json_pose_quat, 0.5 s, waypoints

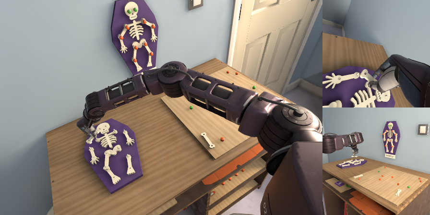R 670 -316 79, 0 1 -100, 97 -25 -1, 4, tips 13 26 105, 13 47 106, 6 37 59, -8 34 53, -18 33 48. Base. Camera 270 109 640, 16 -70 -69, -99 -10 -13
{"arm": {"position": [0.670, -0.316, 0.079], "rotation": [0.006, -0.789, -0.614, -0.003], "gripper": 0.004, "thumb": [0.013, 0.026, 0.105], "index": [0.013, 0.047, 0.106], "middle": [0.006, 0.037, 0.059], "ring": [-0.008, 0.034, 0.053], "little": [-0.018, 0.033, 0.048]}, "base": [0.000, 0.000, 0.000]}

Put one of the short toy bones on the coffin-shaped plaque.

{"arm": {"position": [0.682, -0.310, 0.061], "rotation": [0.003, -0.800, -0.601, -0.003], "gripper": 0.000, "thumb": [0.013, 0.029, 0.104], "index": [0.014, 0.043, 0.105]}}
